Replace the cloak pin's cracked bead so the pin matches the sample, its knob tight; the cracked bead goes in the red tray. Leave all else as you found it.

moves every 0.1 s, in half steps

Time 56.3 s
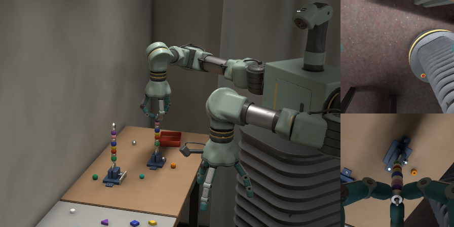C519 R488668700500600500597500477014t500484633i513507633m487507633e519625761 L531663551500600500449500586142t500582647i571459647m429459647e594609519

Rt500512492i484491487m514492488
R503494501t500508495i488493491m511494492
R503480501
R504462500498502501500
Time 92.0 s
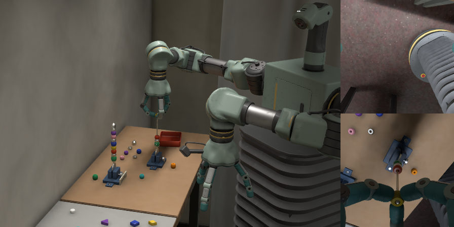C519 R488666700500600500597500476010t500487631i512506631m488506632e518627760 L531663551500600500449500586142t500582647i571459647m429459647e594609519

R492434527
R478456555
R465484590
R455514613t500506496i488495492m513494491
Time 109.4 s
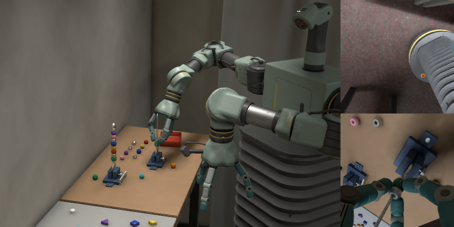C519 R489689701469590468593522472018t500484647i515508647m484509647e546624777 L531663551500600500449500586142t500582647i571459647m429459647e594609519

Ri495498500m500500499
Ri495497500m500500499
Rt500503499i498499499m503498499
Rt500507497i495497497m508495497
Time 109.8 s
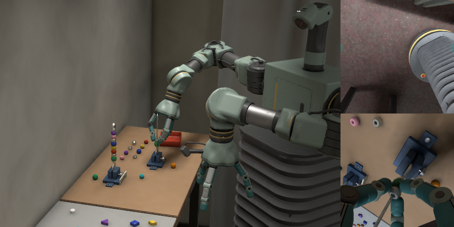C519 R489689701469590468593522472014t500484647i511506647m485509647e546624777 L531663551500600500449500586142t500582647i571459647m429459647e594609519

Rt500509496i493496495m511493495
R502486499m510494495
R504466498
R502434499i495497497
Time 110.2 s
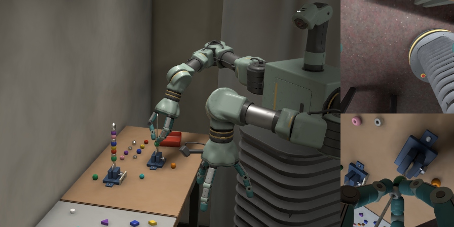C519 R489687701469590468593522472012t500485647i509506646m486508647e546624777 L531663551500600500449500586142t500582647i571459647m429459647e594609519

R504398500
R504374500
R504360500
R504370500
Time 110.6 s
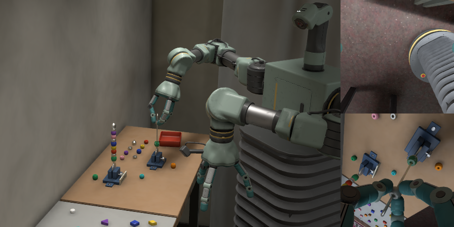C519 R489671701469590468593523472012t500485647i509506646m486509647e547623778 L531663551500600500449500586142t500582647i571459647m429459647e594609519

R504390500t500509496i493496496m510492494e477500492
R507414505503498496500i492496496m512491494e474502489
R515434515508500493500t500510495m512491493
R528462535514500488500i492495496
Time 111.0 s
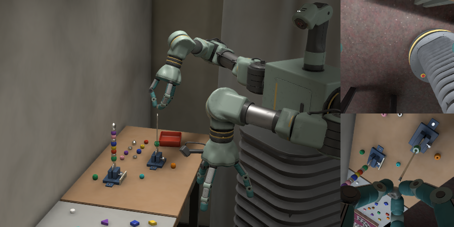C519 R490655702471591470594521473011t500486646i509506645m486508647e544623777 L531663551500600500449500586142t500582647i571459647m429459647e594609519

R546498559518500483500
R556540574521500480500t500506498i496497498m508493496
R559576575521500480500m508493495
R551602565521500480500t500507497m509493495
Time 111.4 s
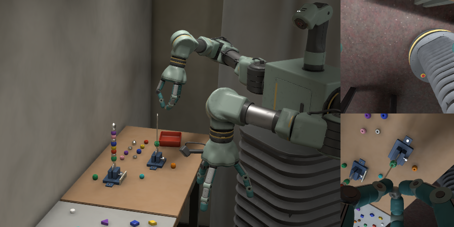C519 R498662713480596480596514475012t500485647i509505646m486508647e550621779 L531663551500600500449500586142t500582647i571459647m429459647e594609519

R542618552522500481500e527498508
R533628539522500481500
R524634528520500482500t500508496i494497497m510492494
R517638518520500482500t500509496i493496496m511492494
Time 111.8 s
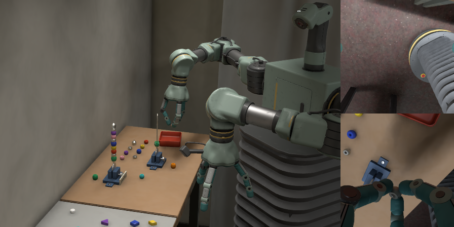C519 R503682720491599490597507476011t500485647i509506646m486508647e554621780 L531663551500600500449500586142t500582647i571459647m429459647e594609519

R511638512520500482500t500510496i492496496m512491493
R508630507516500484500
R505616502512500489500
R504592500
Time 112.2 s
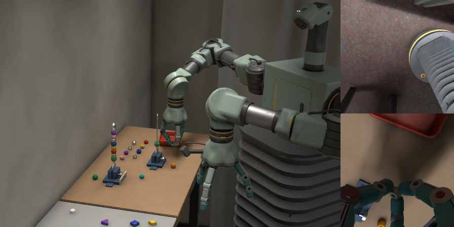C519 R504703721499600499597501476011t500486647i509506646m486508647e545622777 L531663551500600500449500586142t500582647i571459647m429459647e594609519

R503568501504500498500
R504542500
hold
hold
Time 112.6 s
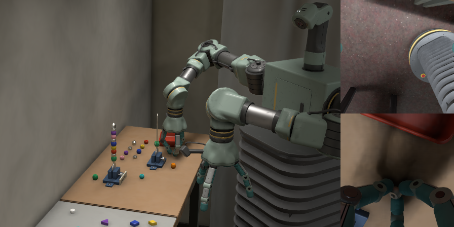C519 R504710721500600500597500476011t500486647i509506646m486508647e541623775 L531663551500600500449500586142t500582647i571459647m429459647e594609519

R502500499
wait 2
R502498499500498500500t499507496i495496497m509493495
R502498499500496500500t500502499i498499499m503498499
Rt500499500i501500500m499500500
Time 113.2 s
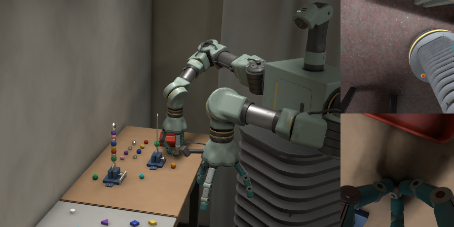C519 R504710721500600500597500477012t500485647i509506646m486508647e540623775 L531663551500600500449500586142t500582647i571459647m429459647e594609519

R502496499500500500500t500498500i502501500m498501500
R502480499t500497500i503502500m497502500
R502458499t500496500i503502500m496502500e510502506
R502420499496502505500t500494500i507504501m495503500
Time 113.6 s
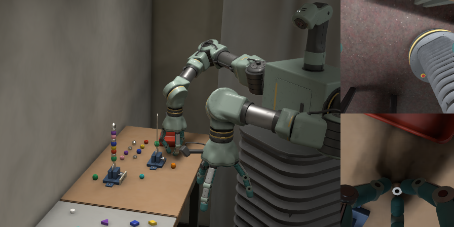C519 R504708721500600500597500477018t500482647i512507646m483510647e541623775 L531663551500600500449500586142t500582647i571459647m429459647e594609519

R504390500491502509500t500496500m497501500
R504368498487502514500i505503500
R502360495484500516500
R495358487482500517500e548498517
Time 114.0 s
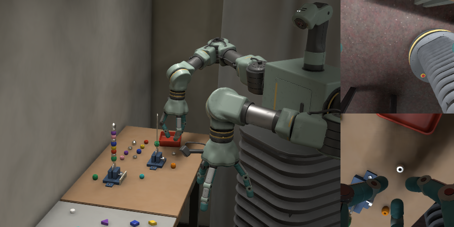C519 R504690721494600494597505476027t500478647i518511646m480511647e550621779 L532663551500600500449500586142t500582647i571459647m429459647e594609519

R489358479478500519500
R481360469479500520500
R474364460477500521500
R464374447477500521500
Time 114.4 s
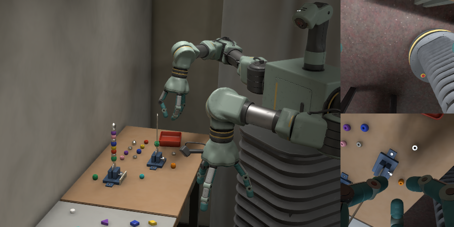C519 R501669716483597483596512475028t500478647i519511646m480511647e555621780 L531663551500600500449500586142t500582647i571459647m429459647e594609519

R455390434477498521500
R445432420477498521500
R443478417476500522500
R458542436480500518500e475514491
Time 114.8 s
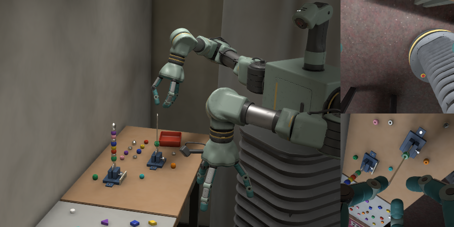C519 R492656705472592472594520474028t500478647i519511646m480511647e546622778 L531663551500600500449500586142t500582647i571459647m429459647e594609519

R478590464486500512500e505516504
R495622487492500507500
R502634499
R504634500
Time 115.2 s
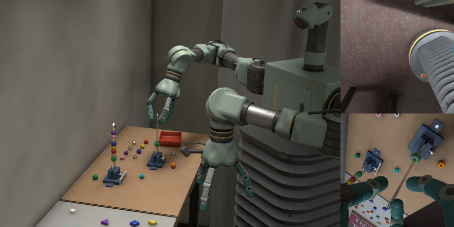C519 R488669700468589467593523472028t500478647i519511646m480511647e548624778 L531663551500600500449500586142t500582647i571459647m429459647e594609519

R504626500
R504602500
R504574500
R504542500
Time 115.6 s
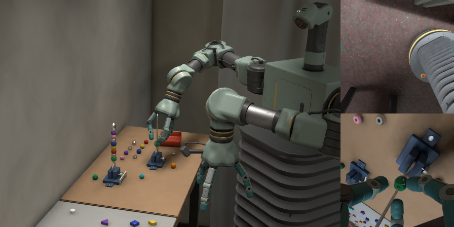C519 R489690700468588466593523472028t500478647i519511646m480511647e547624778 L531663551500600500449500586142t500582647i571459647m429459647e594609519

hold
hold
hold
hold
Rt500506499i497498500m505498499
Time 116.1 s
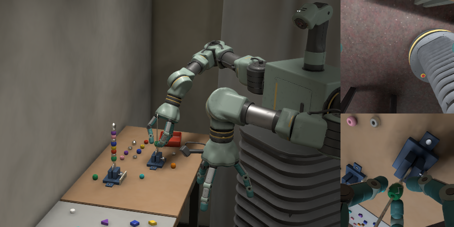C519 R489692700468588466593523472028t500478647i519511646m480511647e546624778 L531663551500600500449500586142t500582647i571459647m429459647e594609519

Rm505497499
Rt500506500i497498501m505497500
Rt500505500i496498500m504498500
Rt500499500i496498500m500500501
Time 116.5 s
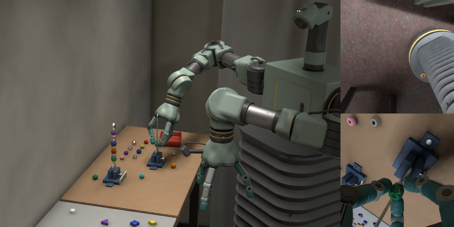C519 R489692700468588466593523472018t500484647i515509647m485509647e546624778 L531663551500600500449500586142t500582647i571459647m429459647e594609519

Ri495497500m500500499
Ri496497500
Rt500501499i499499499m502499499
Rt500505498i496497497m507496498
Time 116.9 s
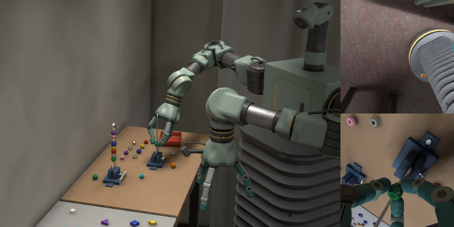C519 R489692700468588466593523472017t500482647i512507647m485509646e546624778 L531663551500600500449500586142t500582647i571459647m429459647e594609519

Ri495498497
R502494499t500506498i494497497m507496497
R502482499t500506498i493497496m507495496
R502464499t500506498i493496496m508495496
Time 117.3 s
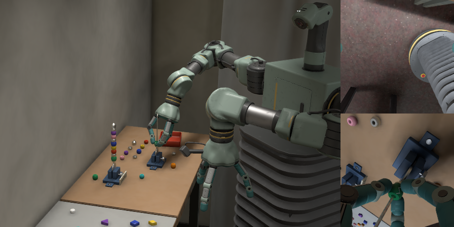C519 R489692700468588466593523472014t500484646i512507646m486509647e546624778 L531663551500600500449500586142t500582647i571459647m429459647e594609519

R503434501
R503408501e509502504
R503388501
R504378498t500506497
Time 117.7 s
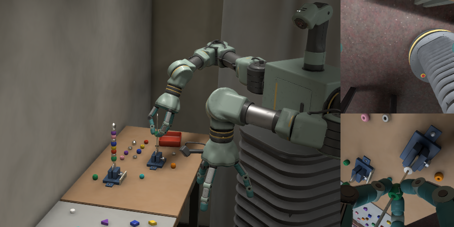C519 R489680701467588466593524472014t500484646i512507646m487509647e548624778 L531663551500600500449500586142t500582647i571459647m429459647e594609519

R504378498t500507497i492496496m509493495
R504382498t500508496i491495495m510493494
R504396498i490495495m511492494
R503412501501498502500
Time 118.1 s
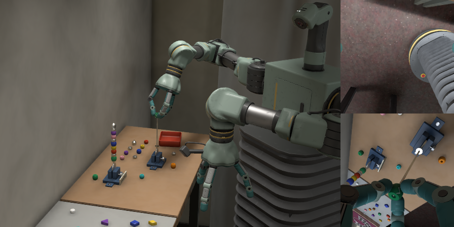C519 R489662700467588466593524472014t500484646i512507646m487508646e547623778 L531663551500600500449500586142t500582647i571459647m429459647e594609519

R503434505507488501500t500505498i494497497m507494496
R502452517514478501500
R506470545521468500500t500506498
R513484575523462501500m508495496e529498512
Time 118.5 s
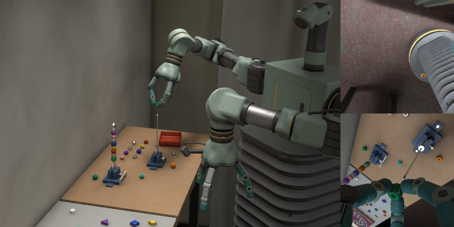C519 R489654703470590468595525482014t500484646i512507646m486508646e544622777 L531663551500600500449500586142t500582647i571459647m429459647e594609519

R519494601525460500500
R524502615525458500500
R525512616527456499500
R524526612526454497500
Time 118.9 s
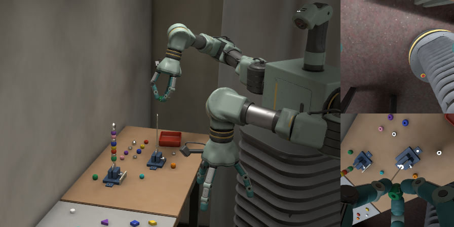C519 R492654719476594475596526506014t500484647i512507646m487509646e554621780 L531663551500600500449500586142t500582647i571459647m429459647e594609519

R522542607526452497500
R521558602523452497500t500507497i493496497m509494495e553484510
R519568597522452495500t500508496i492496496m510493494
R518576592522452495500t500509496i491495496m511492494
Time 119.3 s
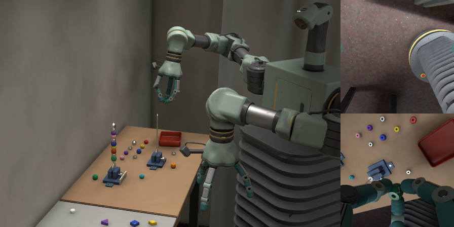C519 R495661734483597481593522530014t500484647i512507646m487509646e564618782 L531663551500600500449500586142t500582647i571459647m429459647e594609519

R518582584522452495500i490495495
R517588573522452495500t500508497i491496496m509493495
R515592560521452493500t500507497i493497496m508493495e497496499
R512596551520452491500i492496496m509493495e486500499
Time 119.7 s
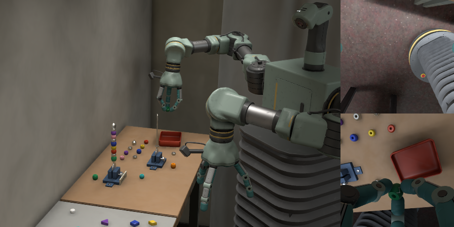C519 R497676748491599490580513558014t500484647i512507646m487509646e567615783 L531663551500600500449500586142t500582647i571459647m429459647e594609519

R508600536519452489500t501509496i491495495m511492494e468504495
R507602526518454490500t501508496i492496496m510493494e463508495
R506594515514462492500t501509496i491495496m511492494
R504580507509472495500t501508496i492496496m510493494
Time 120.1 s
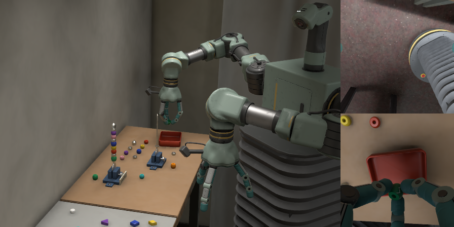C519 R498690753498600497566504575014t500484646i512507646m487509646e563616782 L531664551500600500449500586142t500582647i571459647m429459647e594609519

R504552503i491495495m511492494
Rt501506497i494497497m507494496
Rt501506497
R502498499t501506497i494498497
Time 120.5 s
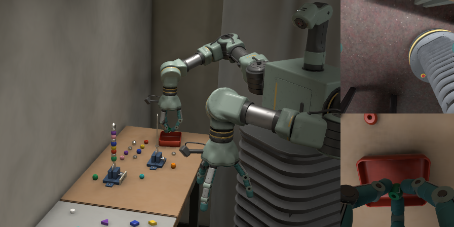C519 R499699754499600500558501581014t500484646i512507646m487509646e560617781 L531663551500600500449500586142t500582647i571459647m429459647e594609519

Rt501506497
hold
R502504499
R502516499
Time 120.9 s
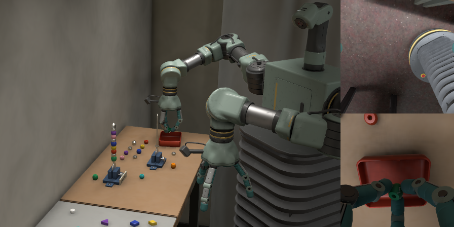C519 R498699754499600500559501581014t500484646i512507646m487509646e560617781 L531663551500600500449500586142t500582647i571459647m429459647e594609519

R500528500
R500536500
R500536500
R502536499
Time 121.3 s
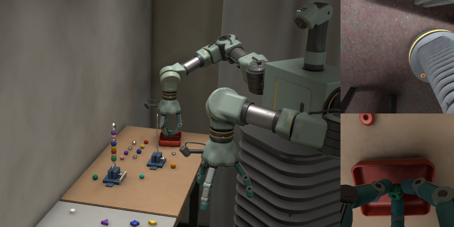C519 R498705754500600500558501581014t500484646i512507646m487509646e558618781 L531663551500600500449500586142t500582647i571459647m429459647e594609519

R503528501
hold
hold
hold
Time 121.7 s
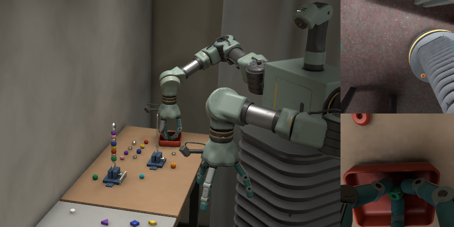C519 R498708754500600500559501581014t500484646i512507646m487509646e557619781 L531663551500600500449500586142t500582647i571459647m429459647e594609519

hold
R502496499500498500500t501505498i496498498m506495497
R502496499500496500500t500502499i499499499m502498499
Rt500499500i501500500m499500500
R502494499500500500500t500498500i502501500m498501500
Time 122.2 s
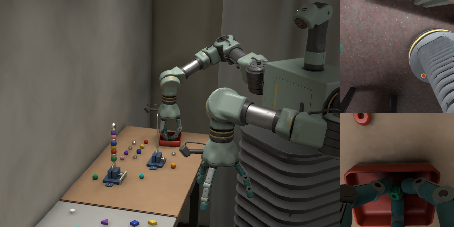C519 R498708754500600500557501582017t500483646i513507647m485509647e557619781 L531663551500600500449500586142t500582647i571459647m429459647e594609519

R502478499t500497500i503502500m497502500
R501456497t500497500e511498503
R497424490500498500500t500498500i504502500
R487402480500492500500i503502500m499500500
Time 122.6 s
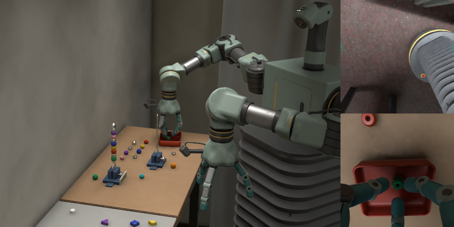C519 R498704754500600499558501582022t500480646i516509646m483511647e558619781 L531663551500600500449500586142t500582647i571459647m429459647e594609519

R473394462502478499500t500499500m499500500
R458400443502466499500
R445408428500456500500
R439412422500452500500e419510473
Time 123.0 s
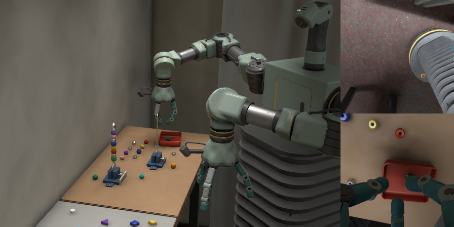C519 R491686745500600500542500591025t500479646i518510646m482511647e553616780 L531663551500600500449500586142t500582647i571459647m429459647e594609519

R438414420500450500500
R437414418500450500500
R437416418500450500500
R436418416500450500500
